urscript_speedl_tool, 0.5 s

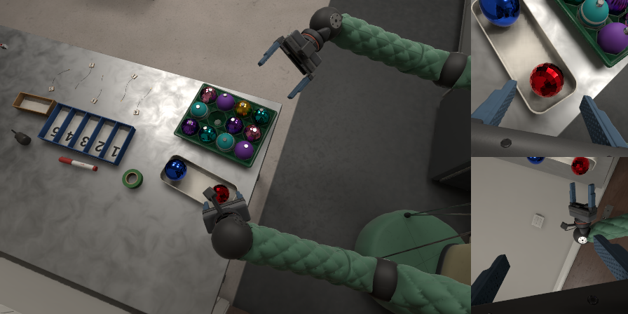R 80 666 458, -66 10 -75, 67 53 -52, 110. L -77 813 159, -18 82 54, 95 0 30, 83. Camera 904, -5 94 34, 100 5 0

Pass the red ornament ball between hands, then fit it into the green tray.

speedl(in_tool([0.000, 0.000, 0.000, 0.00, 0.00, 0.00]), a=5) # right
rq_move(0) # right
speedl(in_tool([-0.003, -0.008, 0.099, 0.00, 0.00, -0.01]), a=5) # left
rq_move(80) # left
